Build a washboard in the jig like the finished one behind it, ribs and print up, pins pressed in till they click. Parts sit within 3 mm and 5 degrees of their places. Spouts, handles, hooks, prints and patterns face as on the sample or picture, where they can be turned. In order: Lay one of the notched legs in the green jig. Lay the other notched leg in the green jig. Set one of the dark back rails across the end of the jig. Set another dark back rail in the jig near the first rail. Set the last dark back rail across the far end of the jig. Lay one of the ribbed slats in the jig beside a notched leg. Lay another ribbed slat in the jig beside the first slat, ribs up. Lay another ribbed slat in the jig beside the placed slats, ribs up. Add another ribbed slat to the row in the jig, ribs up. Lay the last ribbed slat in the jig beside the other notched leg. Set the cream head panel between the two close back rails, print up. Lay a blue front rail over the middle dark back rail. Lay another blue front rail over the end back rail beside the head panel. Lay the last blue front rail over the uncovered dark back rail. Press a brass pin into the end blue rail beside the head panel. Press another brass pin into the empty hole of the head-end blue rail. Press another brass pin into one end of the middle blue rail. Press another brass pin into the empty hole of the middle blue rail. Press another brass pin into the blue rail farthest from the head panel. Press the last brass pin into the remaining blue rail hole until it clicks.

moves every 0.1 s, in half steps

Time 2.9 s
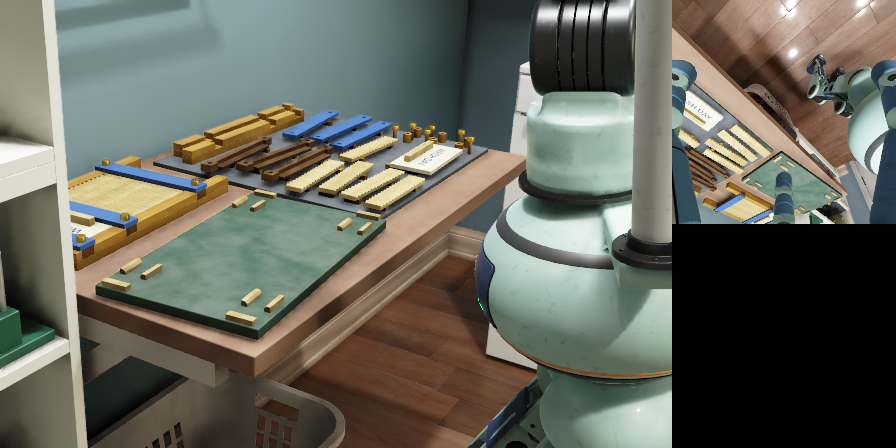C522 R611557611499600500483500401142t500418647i571541647m429541647e576459541

hold
R500504500
R503518500e498520499
R503534500e497540498
R503546500e496550499
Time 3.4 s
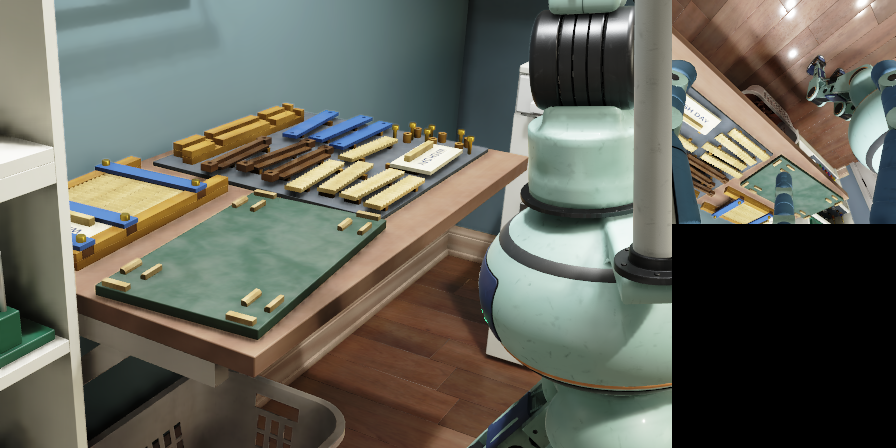C522 R612563611500600500483500401142t500418647i571541647m429541647e576463541

R502550501500500500500e498546503
R497548500e498542503
R497544500e497542500
R500540500e497542500
R500538500e497540500
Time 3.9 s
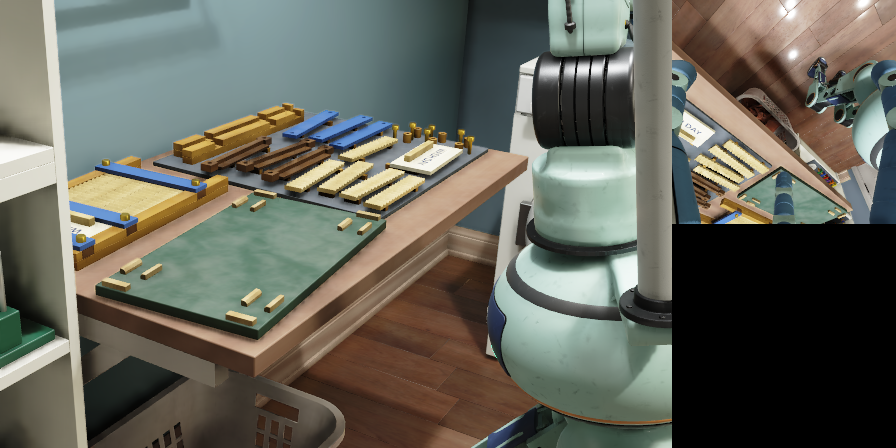C522 R612574611500600500483500401142t500418647i571541647m429541647e575475541

R497536500e497538498
R498526499e495534497
hold
R500500500
hold
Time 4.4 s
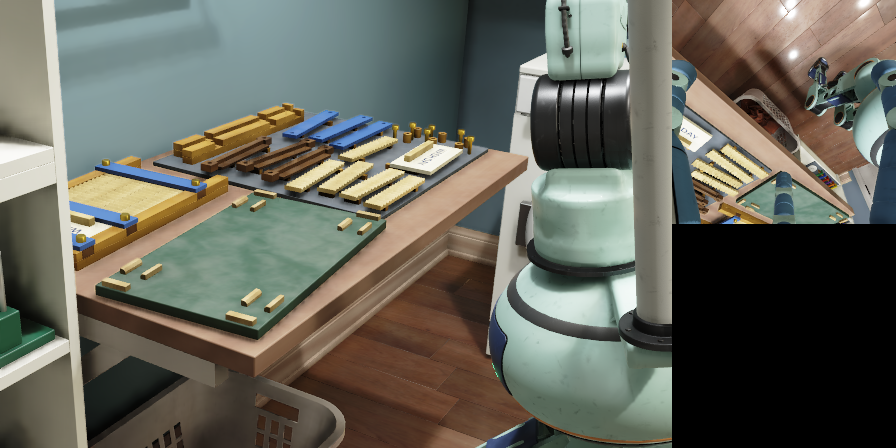C522 R611579611500600500483500401142t500418647i571541647m429541647e575482541

hold
hold
R500506500
R497514500500498500500t500505500i495497500m505497500
R488542506500490500500t500512500i490494500m510494500
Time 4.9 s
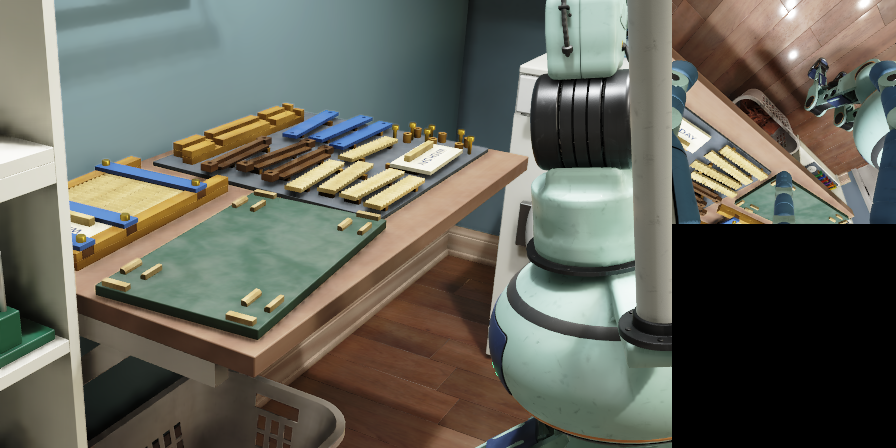C522 R611582611500600500485500401141t500421647i568539647m432539647e575482542

R473570515502478501500i490494500m510494500
R444572532502456501500t500510499i491495499m509495499
R418554545502436501500t500506500i491495500m509495500
R402530553503424502500t500505500i490495500m510495500
R397512557505420503500t500505500i490494500m510494500
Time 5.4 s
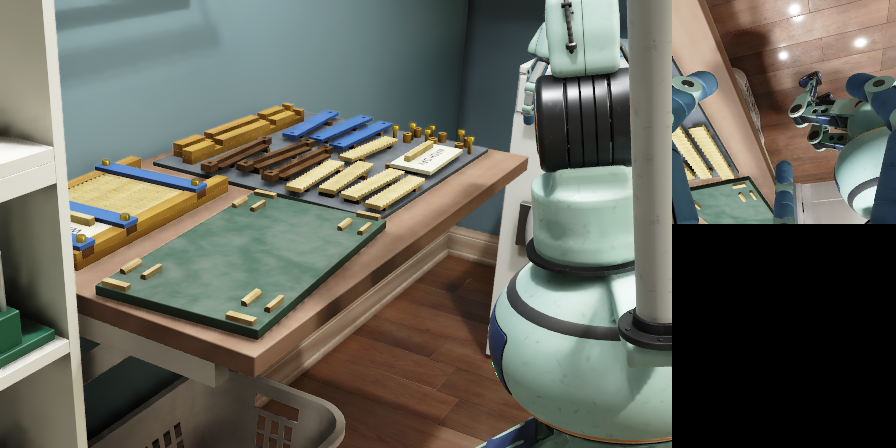C522 R592596622498600501537501407109t500435647i553531647m447531647e571486551

R393502559505418503500t500507500i490494500m510494500
R393500559505416503500t500508500i490494500m510494500
R393500559505416503500t500508500i490494500m510494500
R392498561506416502500t500508500i490494500m510494500
R396498559506418502500t500508500i490494500m510494500
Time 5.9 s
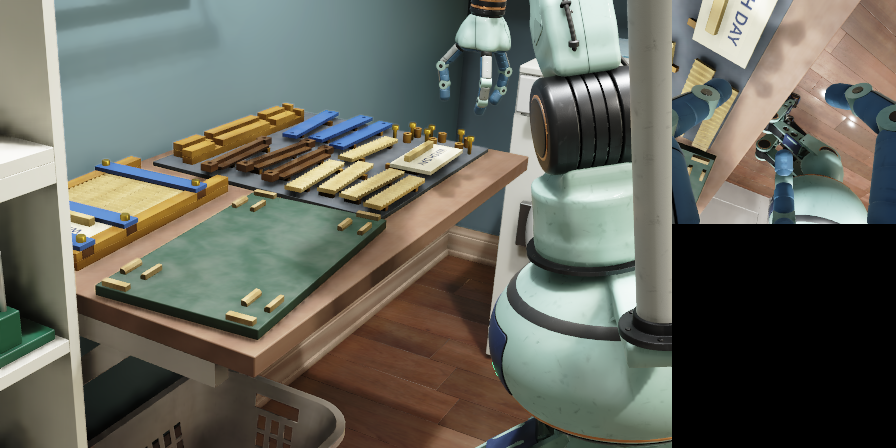C522 R562596638496600502592505461079t500446647i538522647m462522647e562492559

R395500556506418502500t500509500i489494500m511494500
R394500558506418502500t500510500i490494500m510494500
R397500557506420502500t500512500i495497500m505497500
R414500550506432502500t500512500i496498500m504498500
R432498538506446502500t500512500
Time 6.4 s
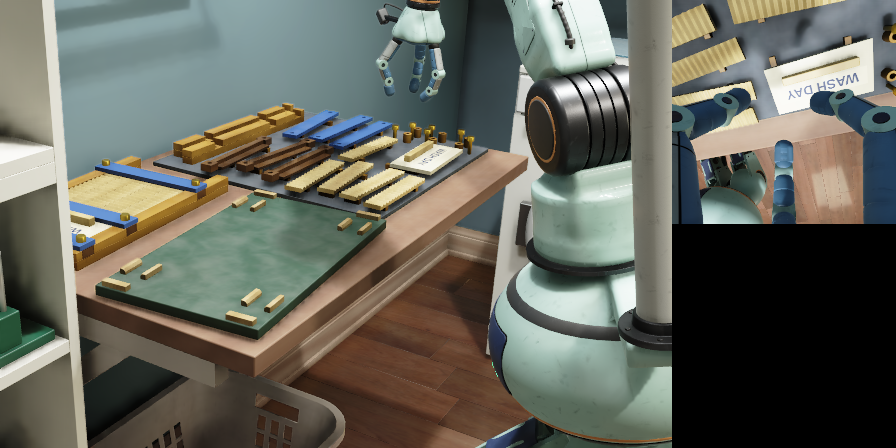C522 R536596652493600503595505530052t500463647i528516647m472516647e554503570

R458498525506466502500t500506499i490494497m510494497
R476498513503482502500t500504500i499500500m501500500
R492500504502494501500t500502500
hold
R500500500
Rm499500500
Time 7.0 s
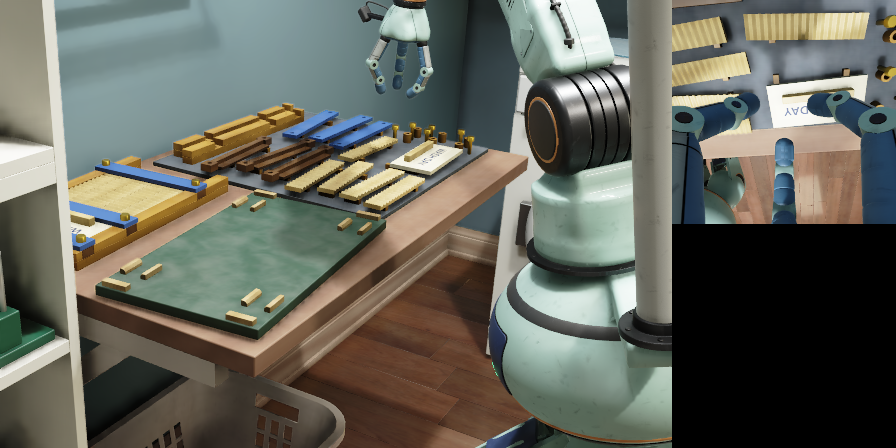C522 R532596655492600505591505542045t500469647i526515647m474515647e552505572

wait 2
R500500497 B500499500
R499500494 B500498500
R499500494 B500497500
R499500494 B499496500
R497500493 B499496500
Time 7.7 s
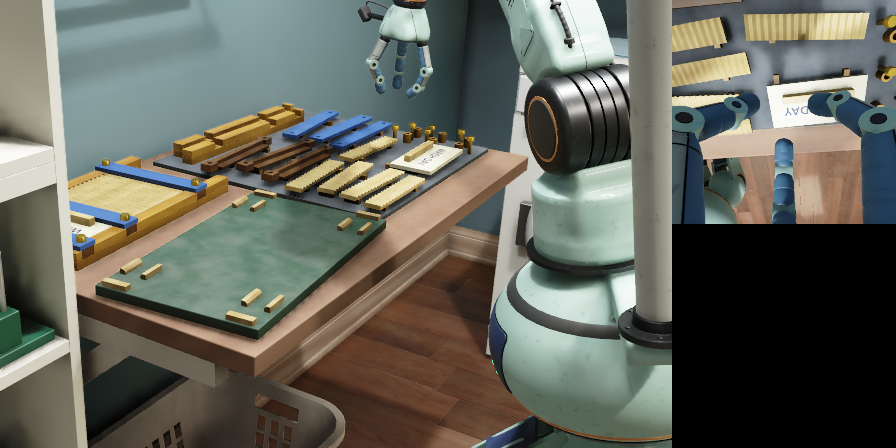C522 R532596655492600505591505542046t500469647i526516647m473515647e552505572

R497500491 B500495500
R496500488 B500494500
R496500488 B499493500
R498500486 B499493500
R497500483 B499492501
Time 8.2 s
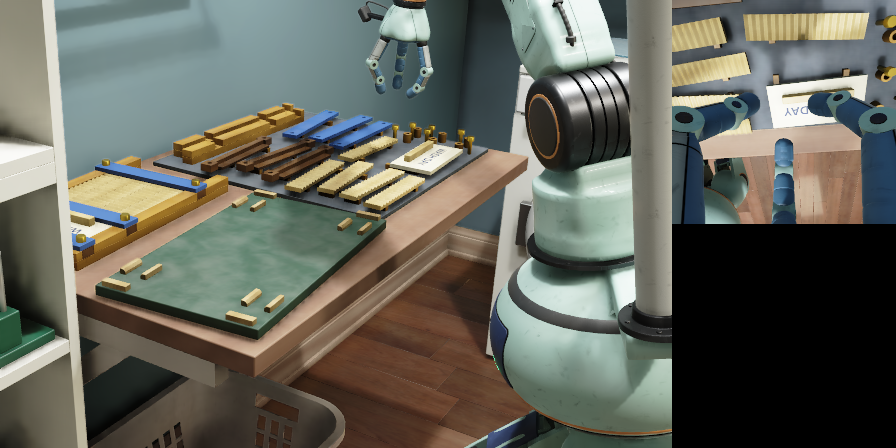C522 R532596655492600505591505542046t500469647i526516647m473515647e552502573

R494500484 B499492501
R494500484 B499491500
R497500481 B499490500
R495500479 B499489500
R493500478 B499489500
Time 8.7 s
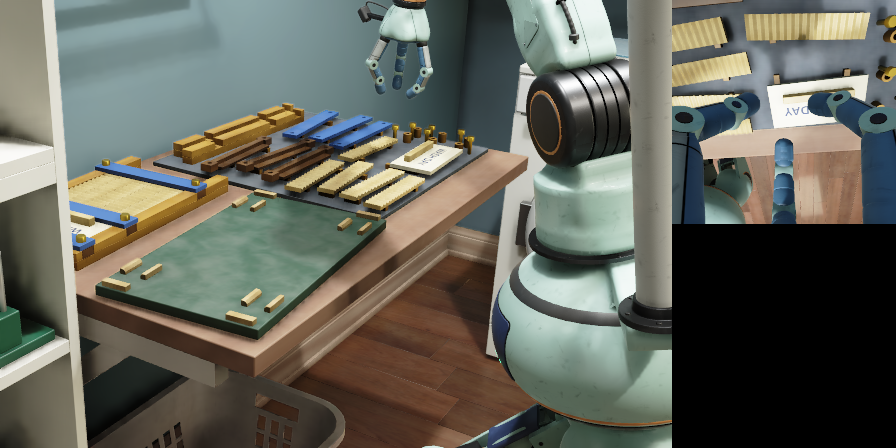C522 R532596655492600505591505542046t500469647i526516647m473515647e553500574

R494500477 B499488500
R494500477 B499488500
R493500475 B499487501
R494500474 B499487501
R492498473 B499486500
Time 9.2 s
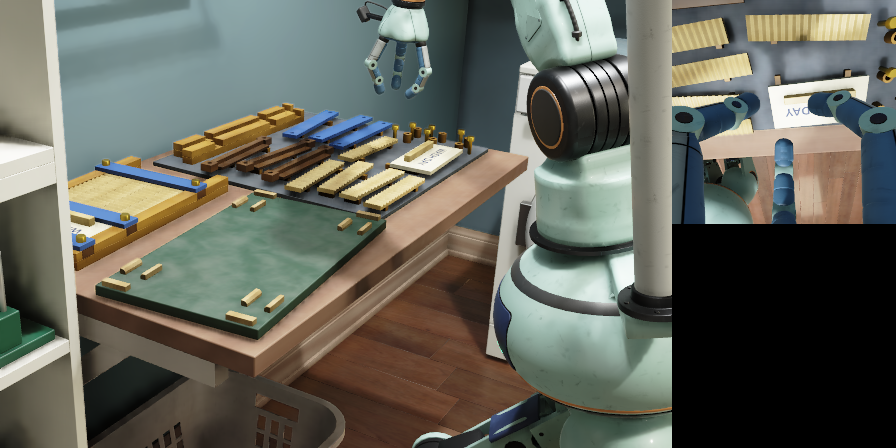C522 R531596654492600505591505542046t500469647i526516647m473515647e554496576

R492500473 B499486500
R493500471 B498485500
R493500471 B498485500
R493500471 B499484501
R492500470 B499484501
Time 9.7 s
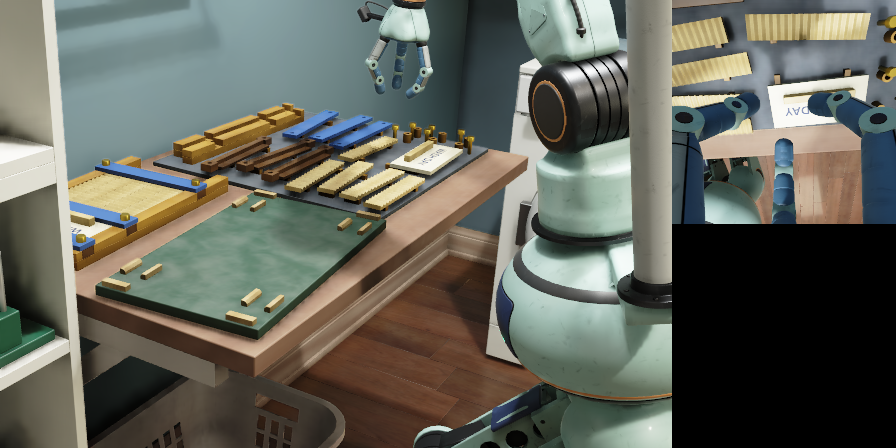C522 R531596654492600505591505542046t500469647i526516647m473515647e555493578

R490500469 B499484500
R491498467 B498484500
R493500468 B498484500
R491500467 B498483501
R490500466 B499483501
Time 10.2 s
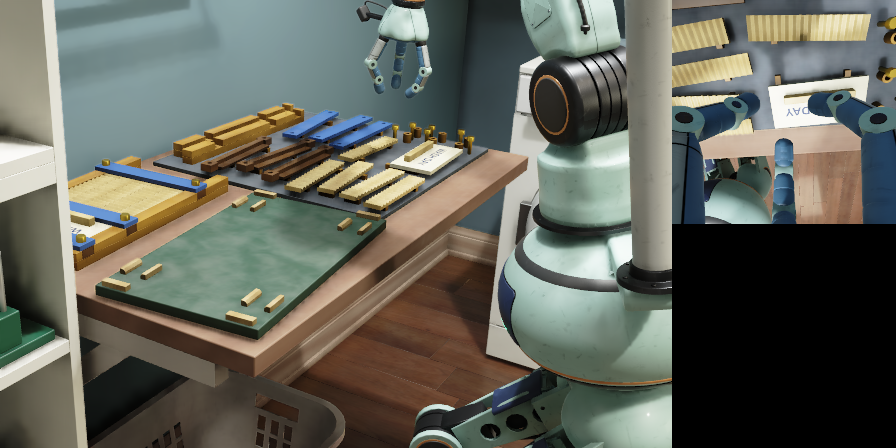C522 R531596654492600505591505542046t500469647i526516647m473515647e558490580

R491500467 B499483500
R491500467 B498483500
R491500467 B498483500
R493500468 B498483501
R491500467 B499483501
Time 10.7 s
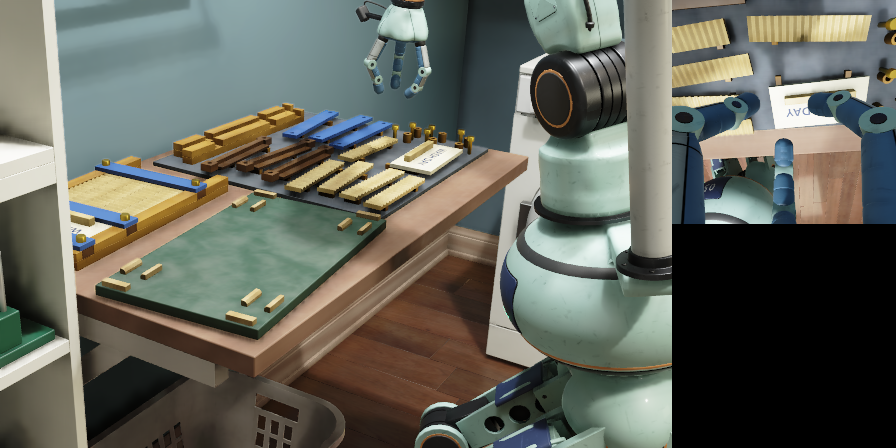C522 R531596654492600505591505542046t500469647i526516647m473515647e560487583

R491498467 B499483500
R491500467 B498483500
R491500467 B498483500
R491500467 B498483501
R493500468 B499484501
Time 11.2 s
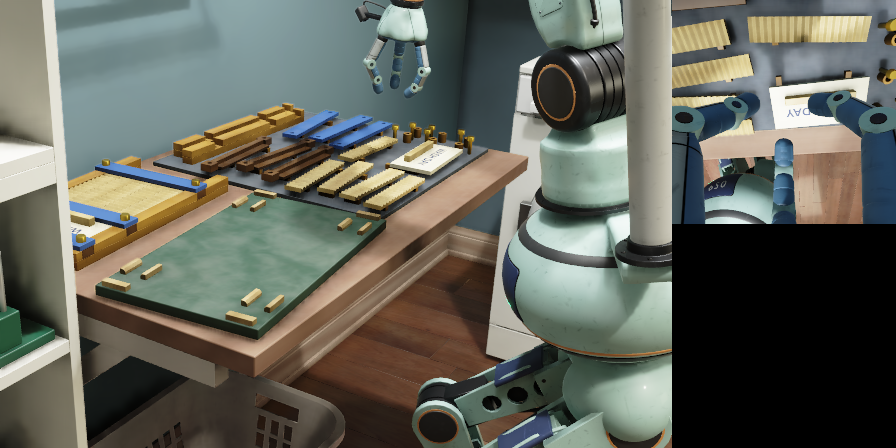C522 R531596654492600505590505542046t500469647i526516647m473515647e563484586

R491500467 B499484500
R493500468 B498484500
R492498470 B498484500
R493500468 B499484501
R492500473 B499485501
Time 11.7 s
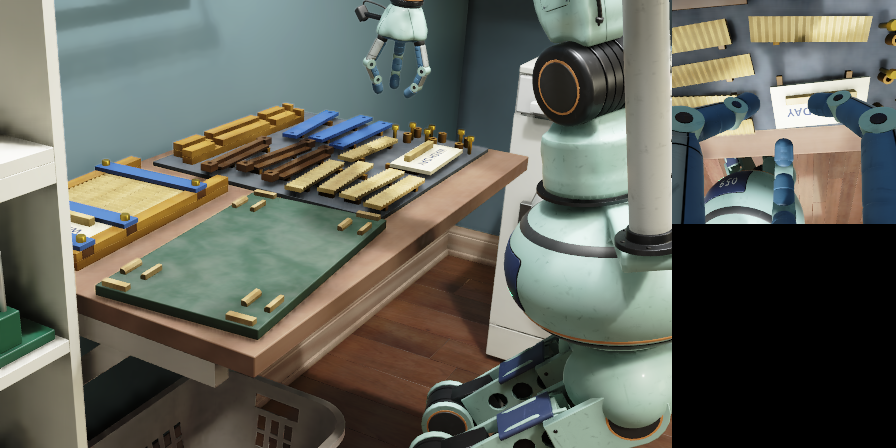C522 R531596654492600505590505542046t500469647i526516647m473515647e567482589

R491500472 B499485500
R493500471 B498486500
R494500474 B498487500
R494500474 B499487500
R493500475 B499487500
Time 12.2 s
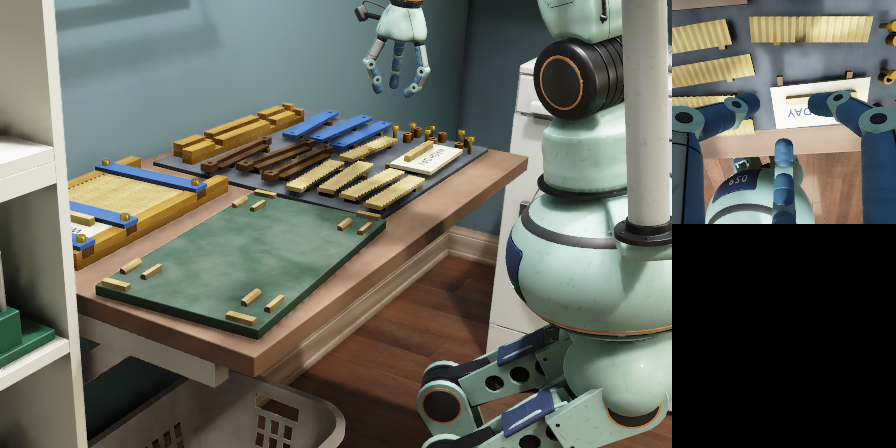C522 R531596654492600505590505542046t500469647i526516647m473515647e570481592

R493500475 B499488501
R496500478 B499488501
R495500479 B499489500
R494500481 B499489500
R497500481 B499490500
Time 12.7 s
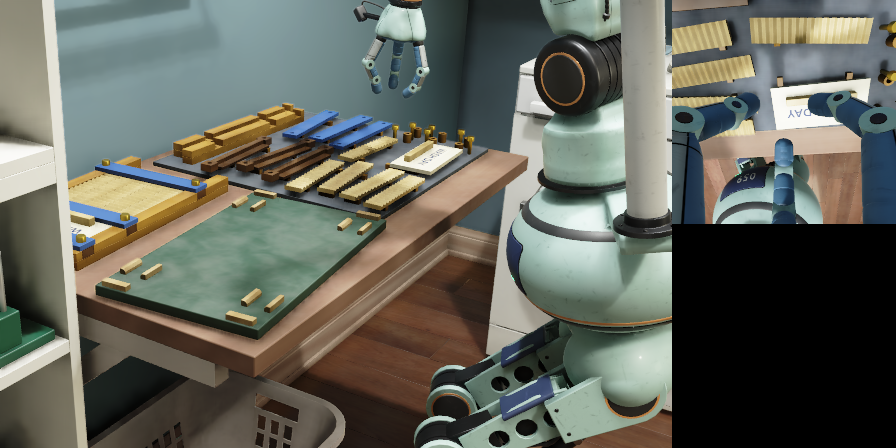C522 R530596654493600505590505543046t500469647i526516647m473515647e573480595

R497498481 B499491500
R495500482 B499492500
R496500485 B499492500
R496500488 B499493500
R496500488 B500494500
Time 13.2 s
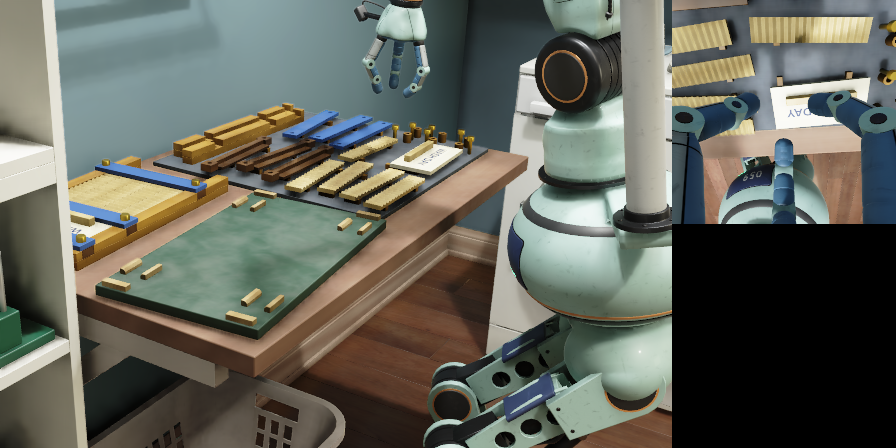C522 R531596654493600504590505543046t500469647i526516647m473515647e576480597

R496500488 B500494501
R497500491 B500495501
R499500494 B499496500
R497500493 B499497500
R499500494 B500498500
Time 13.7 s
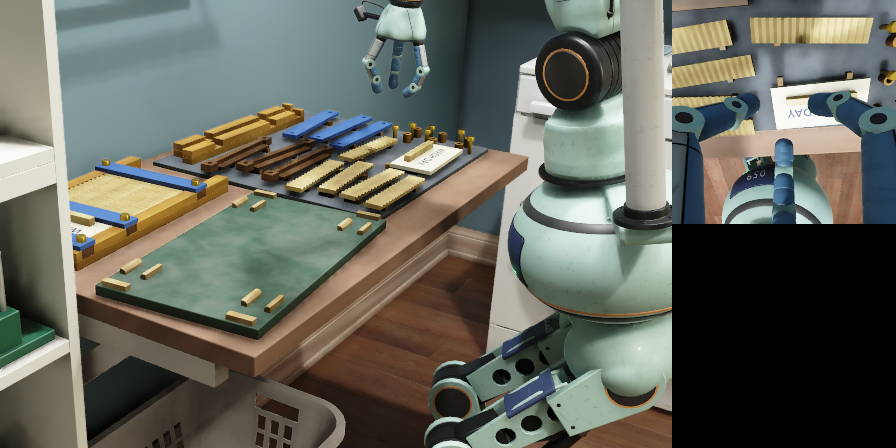C522 R531596654492600504590505543046t500469647i526516647m473515647e577479598

R500500497 B500498500
R500500497
hold
hold
hold
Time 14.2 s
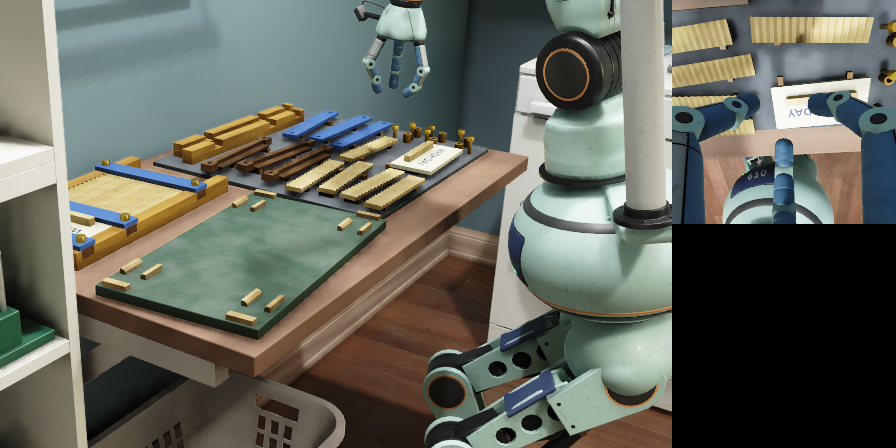C522 R531596654492600504590505543046t500469647i526516647m473515647e577479598

hold
R488504506500490500500
R470510515503474500500
R442518528506452499500
R422524538507434500500
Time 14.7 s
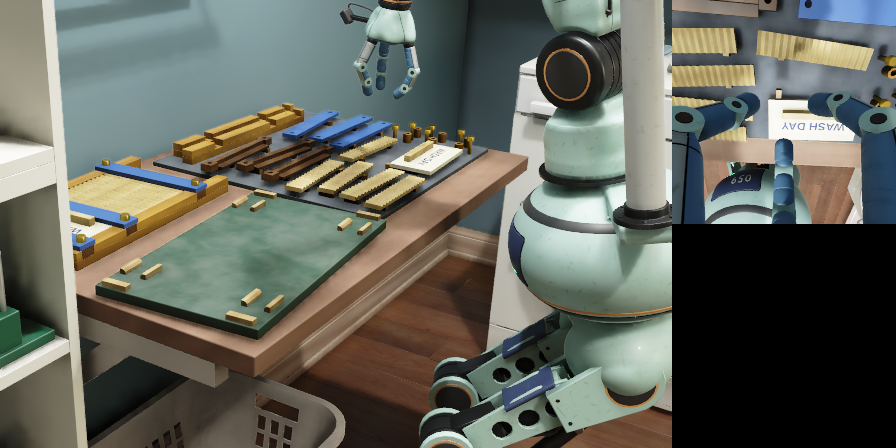C522 R524598657492600505580503560046t500469647i526516647m473515647e572481603

R408530545508424499500
R400532550508418499500
R398532548510416500500
R400530550510414500500
R400530550511414498500
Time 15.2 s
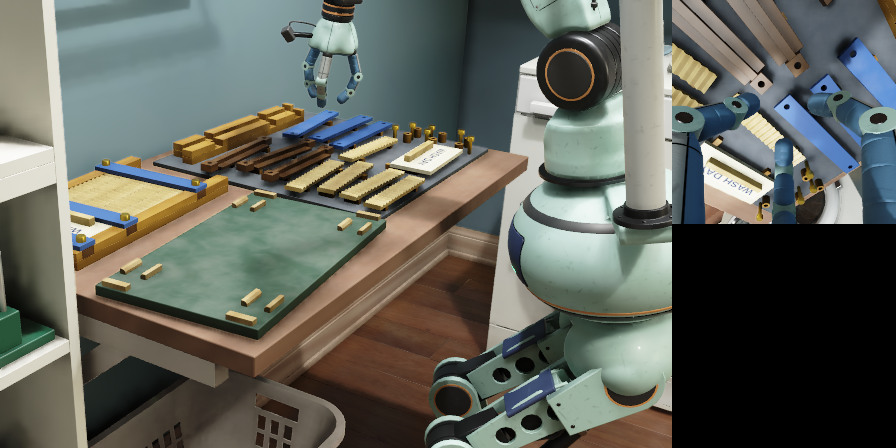C522 R497606670490599506515496599046t500469647i526516647m473515647e554493619

R399532551513414499500
R397532550513416499500
R400532550513418499500
R401532548513418499500
R408530545513422499500
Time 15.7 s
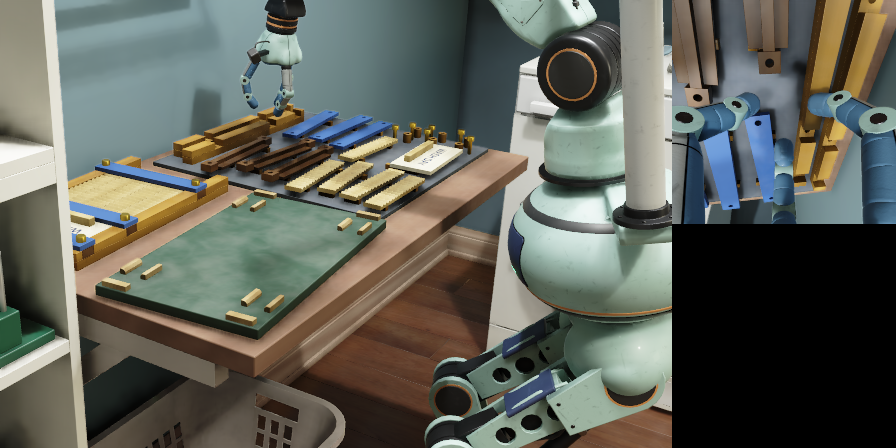C522 R470615684487599507441487579046t500469647i526516647m473515647e537513631

R425526538511436498500
R446522528508456499500
R470514515506476502500
R488510506503490502500
hold
